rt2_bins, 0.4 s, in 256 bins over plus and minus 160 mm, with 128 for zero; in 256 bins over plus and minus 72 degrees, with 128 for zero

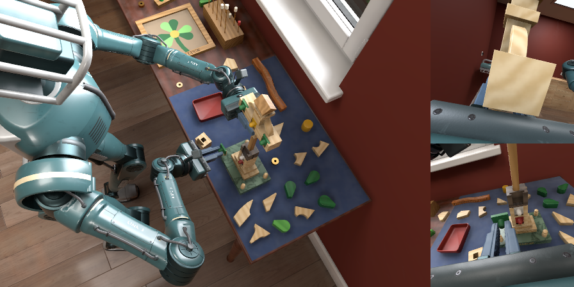R 447 -62 161, 84 35 -42, 39 -92 0, 11. L 551 -69 326, 31 -93 19, -95 -31 0, 31. Base. Camera 316 -513 1284, 10 39 -91, 99 -14 5

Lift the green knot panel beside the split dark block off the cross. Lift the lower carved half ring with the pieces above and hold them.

0 80 154 80 127 129 139 255 127 129 137 128 128 128 203 128 128 128
